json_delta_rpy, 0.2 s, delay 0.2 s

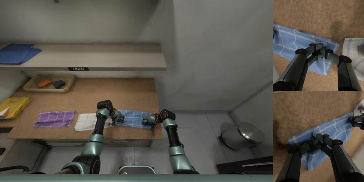R 454 -61 822, 16 55 -82, 23 79 57, 0, tips 0 -10 144, 12 1 147, -12 -6 142. L 472 120 821, 1 -33 -94, -3 94 -33, 0, tips 0 13 142, 12 3 146, -12 11 140. Base. Head 0 50. Camera 130 0 1594, 64 0 -77, 0 -100 0

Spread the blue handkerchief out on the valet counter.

{}
